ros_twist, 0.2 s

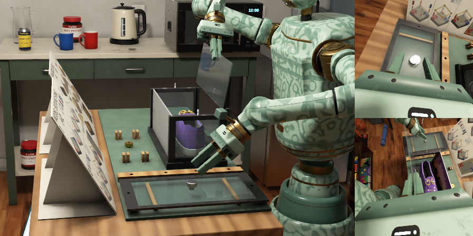R 432 84 319, 11 69 -72, 99 0 15, 4. L 575 463 98, 75 -1 -66, 0 -100 1, 50. Base. Camera 937 1807 647, -21 -93 -29, -98 21 3

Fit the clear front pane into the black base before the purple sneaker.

right_twist: {linear: {x: -0.004, y: -0.005, z: -0.051}, angular: {x: 0.00, y: 0.00, z: 0.00}}
right_gripper: {position: 0.000}
left_twist: {linear: {x: 0.000, y: 0.000, z: 0.000}, angular: {x: 0.00, y: 0.00, z: 0.00}}
left_gripper: {position: 0.050}
cmd_vel: {linear: {x: 0.000, y: 0.000}, angular: {z: 0.00}}
